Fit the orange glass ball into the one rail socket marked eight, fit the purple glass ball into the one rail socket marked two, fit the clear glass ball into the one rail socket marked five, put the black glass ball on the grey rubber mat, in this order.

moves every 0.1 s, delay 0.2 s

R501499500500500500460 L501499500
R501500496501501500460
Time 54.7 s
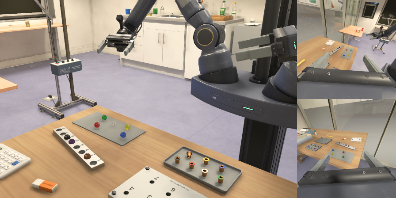C522 R462555522475529408403498525110e521475561 L555531412410527535535495594110e650461430

R501501490503501499460
R501502481505502498500
R500504472506503497500
R500506462507503497460
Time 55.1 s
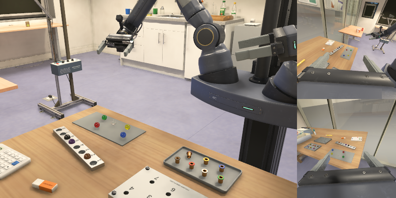C522 R462556517474533409404498527094e522474559 L555531412410528534535495594110e650461430

R500508454507503497460
R500510450507504496465
R500510449507504496500
R500510448508503497500
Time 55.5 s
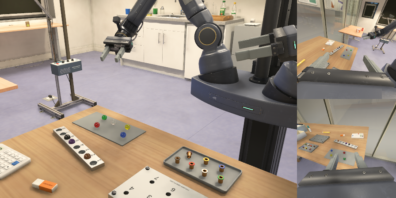C522 R461560498472543414405500532037e523471554 L555531412410528534535495594110e650461430

R499510449508503497500
R499511449507504497500
R499511451507504497500
R499512451507503497500
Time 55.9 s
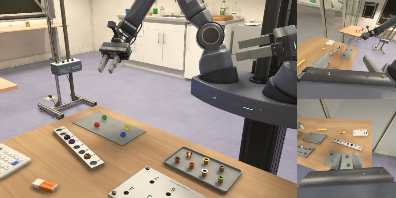C522 R461565475470554421407501536031e518472548 L555531412410528534535495594110e650461430

R499512451507503497500
R499514450507504497500
R499515450507504497500
R499516452507503497500e487508451
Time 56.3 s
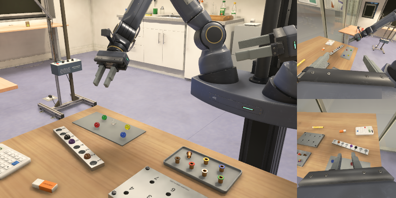C522 R460571453469564429409502541031e509477539 L555531412410528534535495594110e650461430

R498516455506503497500e500501434
R498517455506503497500e512500424
R498520455507504497500e520506417
R498522458507504497500e526513419
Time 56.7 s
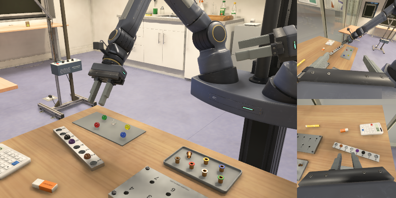C522 R459579432470572438411502545031e508479511 L555531412410528534535495594110e650461430

R498523463507503497500e528520426
R497523471507503497500e525525438
R498522480506503497500e519526454
R498519488506503498500e513523467
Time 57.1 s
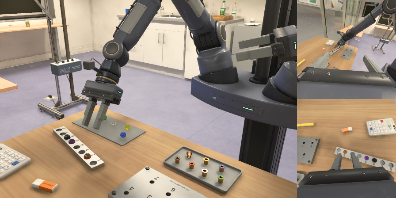C522 R458590415471580448413501550031e519487479 L556531412410527534535495594110e650461431

R499514494505503499500e509517478
R500509497503502499500e506512486
R500505500e503508492
Re501504496
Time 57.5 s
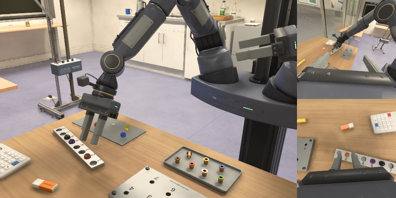C522 R458597411471584455415500553031e524495469 L556531412410527534535495594110e650461431

R500500501500500500500
R500500501
hold
hold
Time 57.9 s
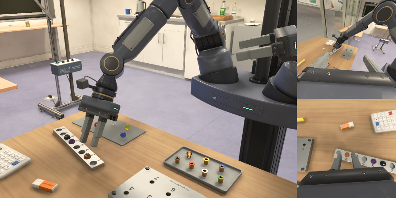C522 R457597411471585455415500553031e525496468 L556531412410527535535495594110e650461431

hold
hold
hold
R501498502
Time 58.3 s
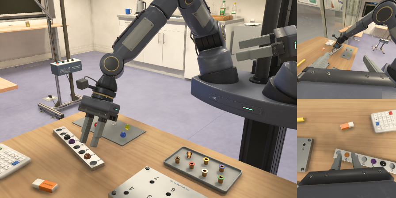C522 R457597411471585455415500553031e524496468 L556531412410527535535495594110e650461430

hold
hold
hold
R498507498
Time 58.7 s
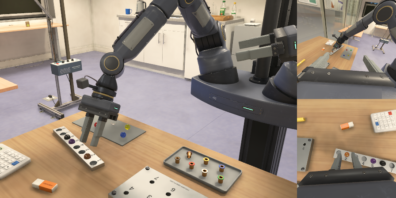C522 R458597411471585455415500553031e525495468 L556531412410527535535495594110e650461431

R495514495
R496515495
R498512497
R499509499
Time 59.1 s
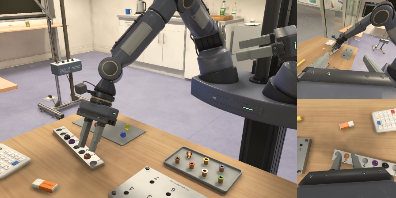C522 R456601409472585455415500553031e523498467 L556531412410527535535495594110e650461431

R499506500
hold
hold
R501499501
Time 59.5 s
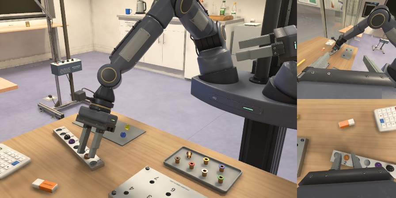C522 R455605408471585455415500553031e521502466 L556531412410527535535495594110e650461431

R501500501500500500469
hold
hold
hold
